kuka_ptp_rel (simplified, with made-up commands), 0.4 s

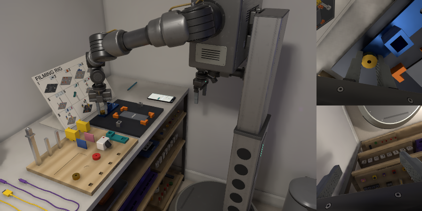R joints -27 6 -12 131 -1 -104 14, 226 -222 26, 0 0 -100, 0 100 0, 110. L joints 75 14 -110 54 -63 1 -99, 600 203 40, 0 0 -100, -79 -61 0, 25. Torso joints 876. Base. Camera -258 1043 703, 46 -75 -48, -86 -51 -2

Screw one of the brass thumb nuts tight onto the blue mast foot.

L: PTP_REL {A1 -0.01, A2 -0.04, A3 0.02, A4 -0.07, A5 -0.04, A6 0.01, A7 0.10}
L: GRIP(37.5)
